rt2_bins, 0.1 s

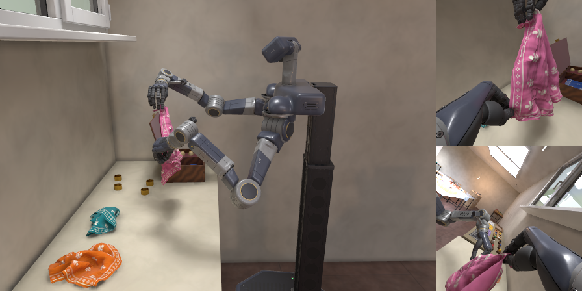R 578 81 1279, -7 57 -82, -9 81 57, 0, tips 13 41 125, 22 50 125, 6 52 126, -13 47 122, -28 49 109. L 530 203 1094, 7 -50 -86, -94 25 -22, 0, tips 14 -45 124, 21 -51 126, 4 -46 125, -12 -47 122, -28 -49 109. Base. Camera 164 1476 1542, 11 -95 -29, -99 -12 0

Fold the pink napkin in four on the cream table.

0 133 126 125 126 128 119 255 128 128 128 128 128 128 128 128 128 128 128 128 128 128 128 133 134 132 132 126 132 255 128 128 128 128 128 128 128 128 128 128 128 128 128 128 128 128 128 128
